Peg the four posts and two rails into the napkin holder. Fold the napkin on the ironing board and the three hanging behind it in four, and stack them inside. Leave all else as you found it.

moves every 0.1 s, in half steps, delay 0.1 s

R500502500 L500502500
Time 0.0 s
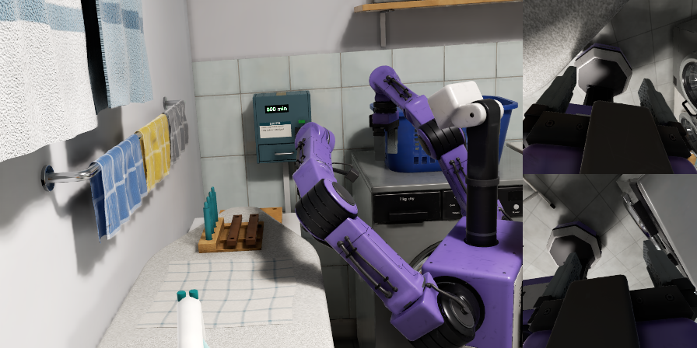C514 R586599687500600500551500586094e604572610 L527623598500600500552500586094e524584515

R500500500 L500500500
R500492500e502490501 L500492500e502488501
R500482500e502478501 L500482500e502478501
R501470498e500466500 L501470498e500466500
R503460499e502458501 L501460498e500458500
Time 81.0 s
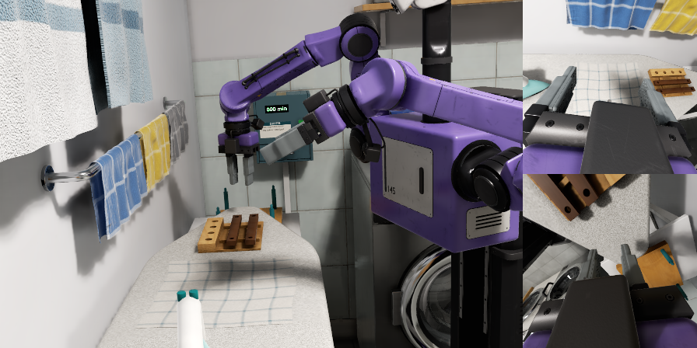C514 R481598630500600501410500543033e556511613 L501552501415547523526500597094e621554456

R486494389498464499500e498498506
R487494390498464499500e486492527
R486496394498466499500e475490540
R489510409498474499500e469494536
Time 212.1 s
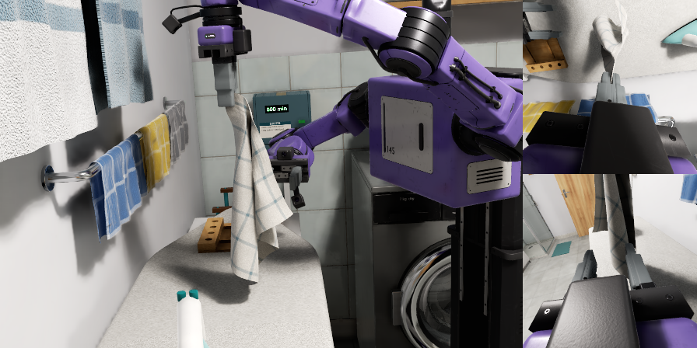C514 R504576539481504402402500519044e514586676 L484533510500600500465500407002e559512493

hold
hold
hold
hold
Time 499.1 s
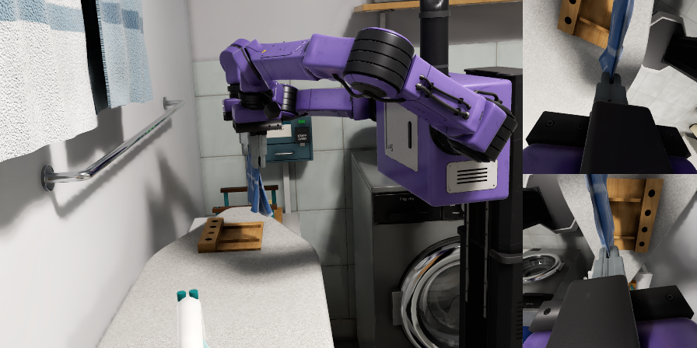C514 R488572595502599490402500482003e511553673 L494573564497599513598500519004e545518488

hold
hold
hold
hold
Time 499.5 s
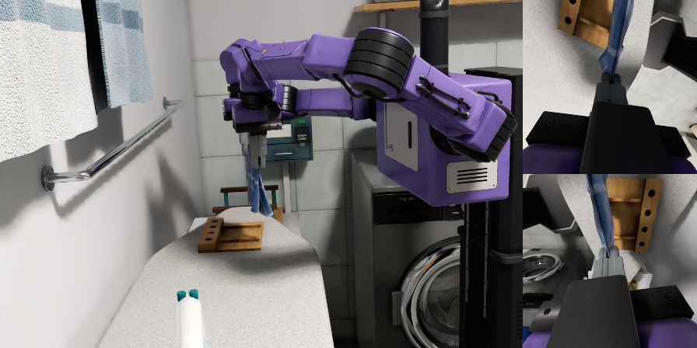C514 R488572595502599490402500482003e511553673 L494573564497599514598500519004e545518488

hold
hold
hold
hold
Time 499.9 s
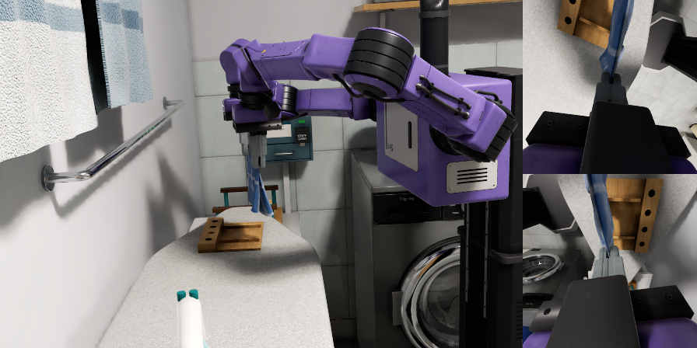C514 R488572595502599490402500482003e511553673 L494573564497599514598500519004e545518488

B500500493
B500500483
B500500469
R500502506 L501500504 B500500458
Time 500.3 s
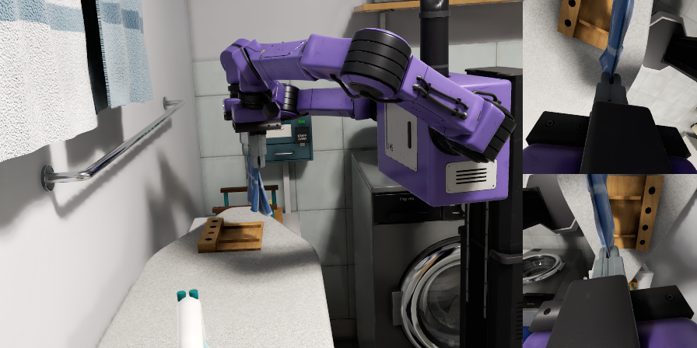C514 R488572597501599490401500484003e513553675 L494573566497599514599500517004e543518490

B500500447
B500500439
L501502503 B500500432
B500500426
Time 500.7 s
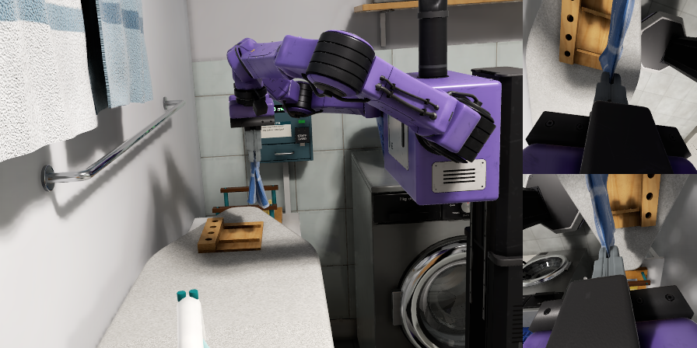C514 R491572614500599490400500498003e527553687 L492572583499599514600500502004e529518500

R501502503 B500500422
B500500420
B500500420
B500500422
